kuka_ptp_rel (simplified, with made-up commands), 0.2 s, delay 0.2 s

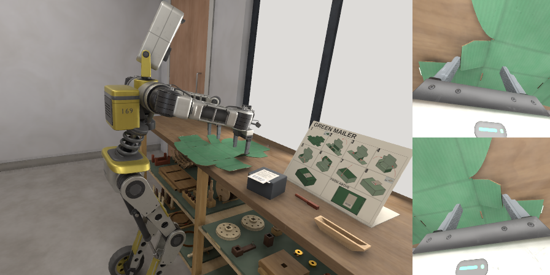R joints 77 21 -84 71 80 -84 49, 531 -96 857, 0 5 -100, -1 -100 -5, 91. L joints 77 32 -85 75 82 -83 43, 530 169 855, 0 -5 -100, 0 -100 5, 91. Torso joints 393. Base. Camera -355 -1137 1330, 51 81 -30, 85 -52 6

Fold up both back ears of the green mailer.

R: PTP_REL {A1 -0.63, A2 4.33, A3 0.77, A4 2.52, A5 0.02, A6 0.18, A7 -1.78}
R: GRIP(69.5)
L: PTP_REL {A1 -0.43, A2 3.32, A3 0.78, A4 0.16, A5 0.48, A6 -0.11, A7 -3.03}
L: GRIP(69.7)
